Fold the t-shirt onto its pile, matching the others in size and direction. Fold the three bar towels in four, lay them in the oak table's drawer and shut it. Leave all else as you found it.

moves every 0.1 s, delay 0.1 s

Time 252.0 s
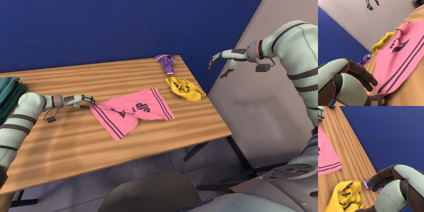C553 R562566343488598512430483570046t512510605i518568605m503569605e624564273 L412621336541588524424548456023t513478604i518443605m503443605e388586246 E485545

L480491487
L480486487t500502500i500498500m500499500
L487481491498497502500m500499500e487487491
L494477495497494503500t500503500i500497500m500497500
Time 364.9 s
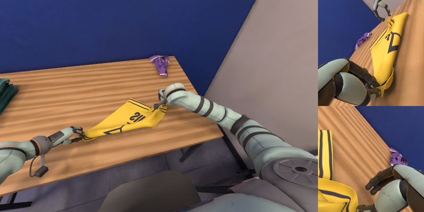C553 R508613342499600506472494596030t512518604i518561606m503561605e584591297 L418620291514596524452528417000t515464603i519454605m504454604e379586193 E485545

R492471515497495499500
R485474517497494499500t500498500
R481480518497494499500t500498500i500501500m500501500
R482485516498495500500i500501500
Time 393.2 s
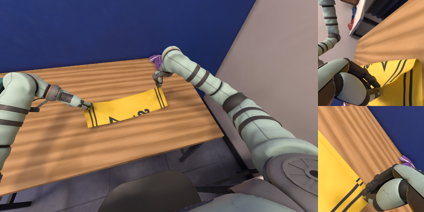C553 R503603358507599486458516589000t512542601i519545604m504547604e573577309 L420607324519592534403511523000t513463603i519454605m503455604e389585247 E485545

R493515518 L495511512499496499500
R494515516500501500500 L495511511499496499500
R494515514499502499500 L497511510499496498500
R495516513499502499500 L497511509499496498500
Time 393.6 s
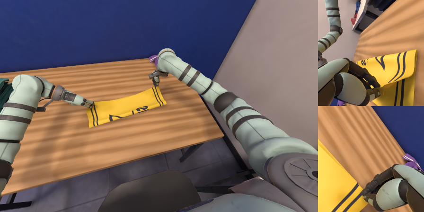C553 R500610366508598483460519590000t512542601i519545604m504547604e565578310 L418613330520592533403514518000t513463603i519454605m503455604e392586251 E485545

R496516511 L497511508499497499500
R497515509499501500500 L497510507499497499500
R498513508 L499508505499497499500
R498511506500501500500 L499507504
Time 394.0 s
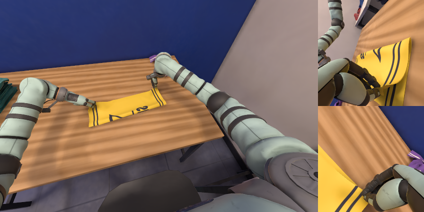C553 R498617370508598481461521590000t512542601i519545604m504547604e560578310 L416618333521592532402517513000t513463603i519454605m503455604e395587253 E485545

R499506502 L499504502500499500500
hold
hold
R501498499
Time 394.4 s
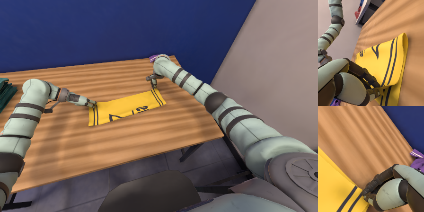C553 R498619371508598481462521590000t512542601i519545604m504547604e559579310 L416620334520592532402517512000t513463603i519454605m503455604e396587254 E485545

hold
L501498499
L501498500
L501497500
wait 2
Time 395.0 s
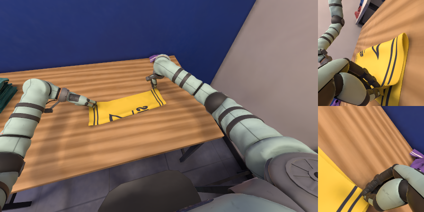C553 R498619371508598481462521590000t512542601i519545604m504547604e559579310 L416620334520592532402517512000t513463603i519454605m503455604e396587254 E485545

hold
R501501499 L501500499
R501503500 L501502499t502484493
R501502501t502505497i499493497m500498499 L502501499t501490496i498509497m500502499
R500500502t501495502i499500500m500501501 L503499499t500500499i498502499m500498500
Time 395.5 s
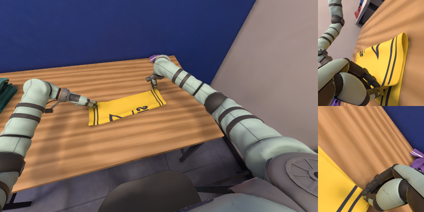C553 R498621372508598481462521590000t512542601i519545604m504547604e559579309 L416621334520592532402517512000t513463603i519454605m503455604e396587254 E485545

Rt500485503i499507501m500505501 L503498498t500510501i499494500m500493501
R500498501t500486504i499505501m500504502 L503498498t500508501i499496500m500496501
R500499501t500485502i500509501m500507501 L503497499t500514502i499490500m500492501
R500499501t500494501i500503501m500502501 L504497499t500506501i500496500m500497500
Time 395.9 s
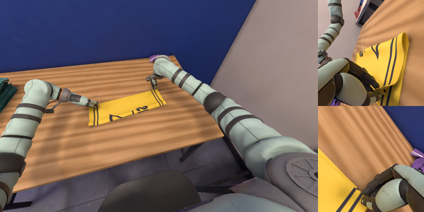C553 R498621373508598481462521590008t512529604i518550605m504551605e558578310 L417620334520592532402517512008t513470604i518450605m503450605e396587254 E485545

R499499501t500493500i500507500m500506500 L504498498t500508500i500493500m500493500
R499499502 Lt500504500
R500498504501499500500 L494498500500499500500
R501498507503499501500 L485498501500499499500
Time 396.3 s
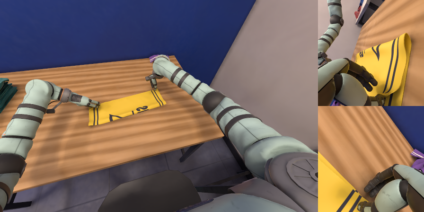C553 R497621374508598481461521590022t512522604i518557605m504557605e556578310 L418620334520592532402517512023t512478604i518443605m503443605e396587254 E485545

R501498509504498502500 L480498501500499499500
R502498510504498502500 L479497500500498499500
R501496510505498502500 L480496499499497500500
R501494510505498503500 L482493499498495501500t500502500i500498500m500498500
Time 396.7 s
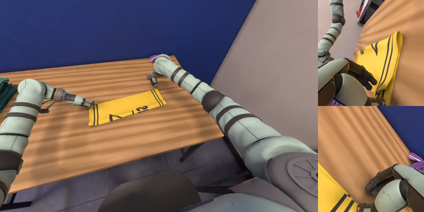C553 R497621379506599487458515590024t512521604i518558605m504558605e556577310 L409620335521592532402519509025t512479604i518442605m503442605e395584255 E485545

R502489510505497503500 L486487497496493501500
R501484508505497503500t500498500i500501500m500502500 L491481496494492502500t500503500i500497500m500497500
R501482504505498502500 L496479496493492502500t500503500i500497500m500497500
R501482500505498502500t500498500i500502500m500502500 L501480496493493502500
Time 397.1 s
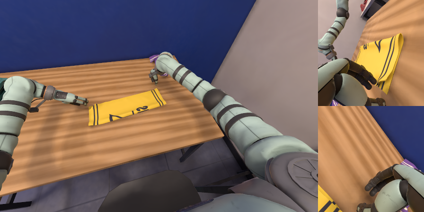C553 R497616384503600494454506589025t512520604i518558605m504558605e558576311 L403614334516595527402517498029t512481604i518440605m503440605e391580254 E485545

R502482498504498502500t500497500i500503500m500502500 L504480496494493502500t500504500i500496500m500496500
R502482498504498502500m500502500 L505480497494493502500i500498500m500498500
R501483498504498502500t501497500i500503500m500503500 L508482497494494501500t501504500i500496500m500496500
R501484499503498502500 L509483497494494501500i500498500m500498500
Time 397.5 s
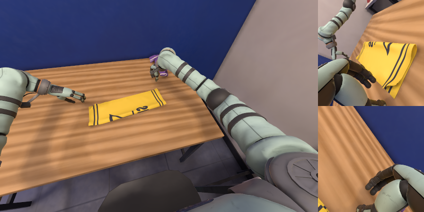C553 R497609384500600501452499588030t512518604i518561605m504561605e561575311 L404606332510598519402513485036t512485604i518436605m503436605e388577253 E485545

R501486499502499502500t500497500i500502500m500502500 L510485497495495501500t500504500i500496500m500497500
R501488498502499501500t500498500 L510487497496496501500t500503500
R501492498m500501500 L506491498
hold
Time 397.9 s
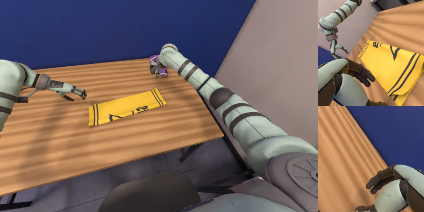C553 R497604384498600505450495586035t513515604i518563605m504563605e563574311 L408601331508599513403510477043t513488604i518433605m503433605e386575252 E485545

hold
L501499499
hold
hold
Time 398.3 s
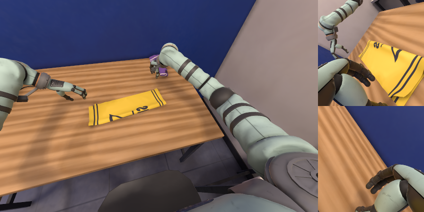C553 R497604384498600504450495586036t513515604i518563605m504564606e563574311 L408601331508599513403511478044t513489604i518432605m503433605e387575252 E485545

R508491494501497501500 L509498500499499500500t500502500i500498500m501497500
R516484489501494501500 L518499502498498501500
R522480485501493502500 L523499503498498501500t500506500i500495500m500494500
R526477483502492502500 L526500504497498501500t500502500i500498500m500498500
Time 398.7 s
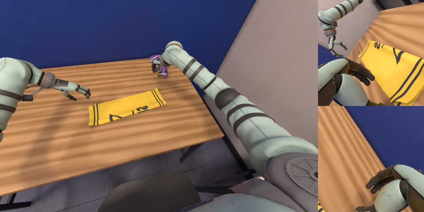C553 R503598380496600506444493583036t513515604i518563605m504564606e571574310 L414601332507599511404509475048t513491604i518430605m504430605e388576254 E485545

R529475481502490502500 L529502504497498501500t500507500i500494500m500494500
R531475479501489502500 L530503505497497501500t500502500i500498500m500498500
R533475477501489502500 L531504505497497501500t500507500i500493500m500493500
R534475475502489502500 L533505505496497501500t500502500i500498500m500498500
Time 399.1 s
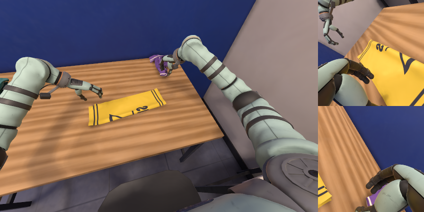C553 R516588371492599509432488573036t513515604i518563605m504564606e587572305 L427603335504600506404506471058t512496604i518425605m504425605e392577258 E485545

R536476474502489502500 L533506505496497501500t500507500i500493500m500493500
R537478474501489502500 L533506505497497501500t500509500i500492500m500491500
R537479473501490503500e532494478 L532508505499497501500i500492500e519508511
R537480472501491503500e531495475 L531509504500498501500
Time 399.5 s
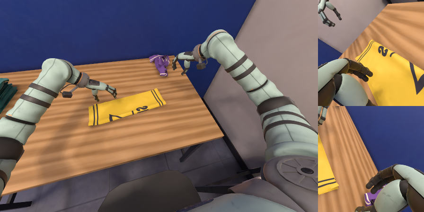C553 R531578360487598511422483561036t513515604i518563605m504564606e604569296 L441607338502600501406502466077t512505605i518416605m503416605e399579263 E485545

R536483473501491503500 L530510504500498501500
R534485474501492502500 L527511504
R532486475501493502500 L525512504500499501500
R529488477500493502500 L522511503
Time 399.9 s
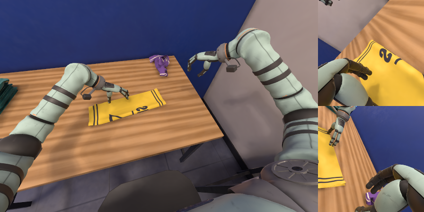C553 R546572349481598512417478550036t513515604i518563605m504564606e616566284 L454613340501600500407501464080t512507604i518415605m503414605e406582267 E485545

R525490480500494502500 L519510502500499500500
R520492483500495501500 L515508501500498500500
R512495490500497500500 L508504500
R503497496
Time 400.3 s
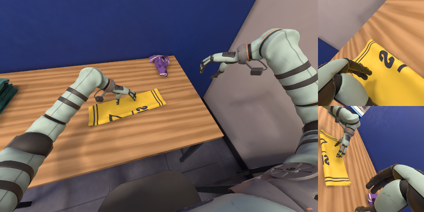C553 R554569343478597511414476544036t513515604i518563605m504564606e621565276 L460617341500600500407500463080t512507604i518415605m503414605e410584269 E485545

L499499499
hold
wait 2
L499498498
R499499498 L498499498
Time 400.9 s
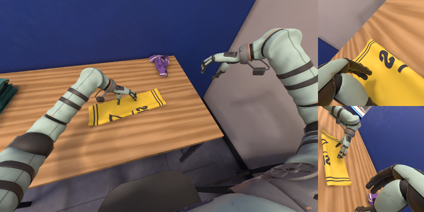C553 R555569343479597511414476544036t513515604i518563605m504564606e621565276 L460617341500600500407500463080t512507604i518415605m503414605e410584268 E485545

hold
hold
hold
L500502499
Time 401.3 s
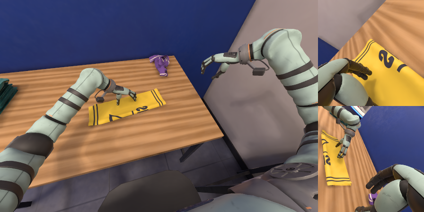C553 R555569343479597511414476544036t513515604i518563605m504564606e621565276 L460617341500600500407500463080t512507604i518415605m503414605e410584268 E485545

L500506499
L499509498
L499510498
L499510499
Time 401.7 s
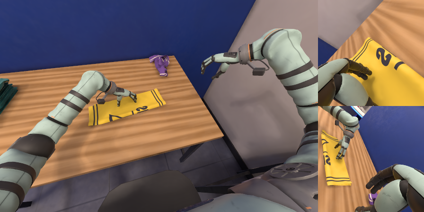C553 R555569343479597511414476544036t513515604i518563605m504564606e621565276 L460621341500600500407500463080t512507604i518415605m503414605e411586268 E485545

L499508499
L500505499
L500502499
hold
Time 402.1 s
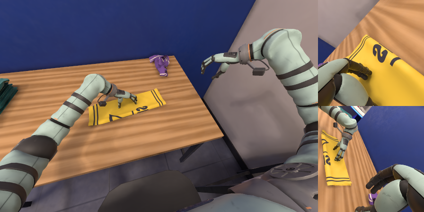C553 R555569343479597511414476544036t513515604i518563605m504564606e621565276 L460624342501600500407501463080t512507604i518415605m504415605e412587267 E485545

hold
Lt500498500i500502500m500502500
R499498499 Lt501491502i500506501m500503500
Lt501481503i499512502m500507501
Lt501477502i499515502m500509501
Lt501483501i500510501m500506500
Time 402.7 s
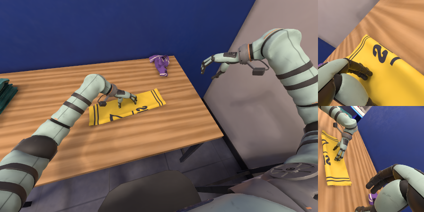C553 R554569343479597511414476544036t513515604i518563605m504564606e621565276 L460624342500600500407500463068t513500606i518421606m504418605e412587268 E485545

Lt501486500i500507500m500504500
Lt501485498i500508499m500504499
Lt501485498i500509499m500505500
Lt501486497i500509499m500506500
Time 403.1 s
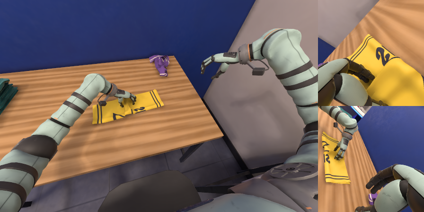C553 R554569343479597511414476544036t513515604i518563605m504564606e621565277 L460624342500600500407500463045t513486606i517431607m504425605e412586268 E485545

Lt501493498i500505499m500505500
Lt500502499i500500499m500501499
Lt499514501i500493500m500497500
Lt499520501i500488500m500494500
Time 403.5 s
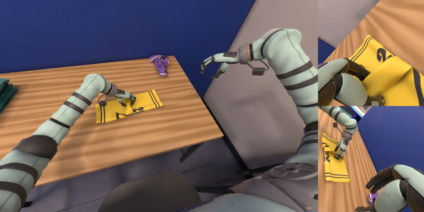C553 R554569343479597511414476544036t513515604i518563605m504564606e621565276 L460624342501600500407500463032t514478604i517436605m504429605e412587267 E485545

Lt499520500i500488500
Lt500518499i501490499
Lt500514498i501493499
hold
